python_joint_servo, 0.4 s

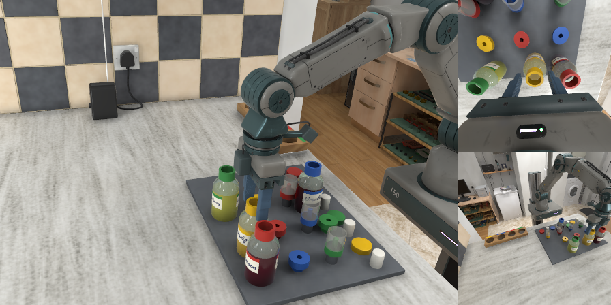R joints -10 39 -3 74 1 67 8, 658 88 126, 0 -1 -100, 0 100 -1, 55. Torso joints 545. Camera 961 712 603, -32 -82 -47, -94 33 6
arm.servo_j([-0.178, 0.675, -0.048, 1.290, 0.025, 1.177, 0.134])
arm.gripper.move(0.055)
torso.move(0.545)

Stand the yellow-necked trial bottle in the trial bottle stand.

arm.servo_j([-0.177, 0.679, -0.047, 1.290, 0.026, 1.172, 0.133])
